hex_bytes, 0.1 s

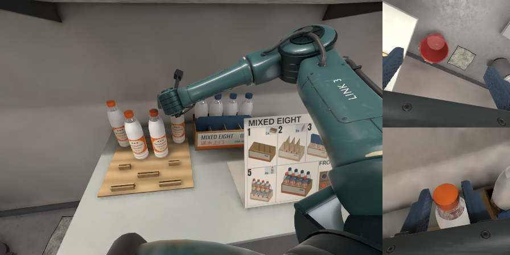R -62 285 531, -5 45 89, 100 0 6, 41. L -457 185 -3, 0 100 0, -93 0 -36, 110. Base. Head -21 39. Camera 515, 0 63 78, 100 0 0

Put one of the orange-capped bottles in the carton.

7FF8028068077F97F8F25800800800800800800000800800800800800
